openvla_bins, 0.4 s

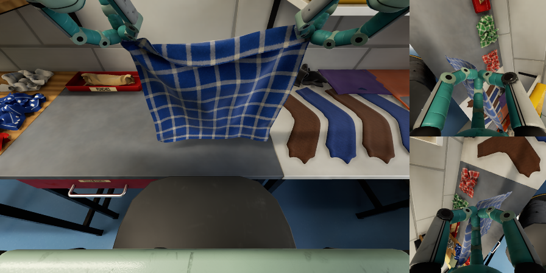R 166 -158 228, 0 -2 100, -20 98 2, 2, tips 0 -9 143, 4 6 142, -10 1 143. L -129 -158 230, 0 -2 100, -19 -98 -2, 0, tips 0 8 143, 8 -3 143, -6 -2 142. Base. Head 0 52. Camera 1207, 0 -62 -78

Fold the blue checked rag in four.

127 137 124 128 128 128 31 128 128 128 128 128 128 128 128 128 127 137 124 128 128 128 35 128 128 128 128 128 128 128 128 128 128 128 128 128 128
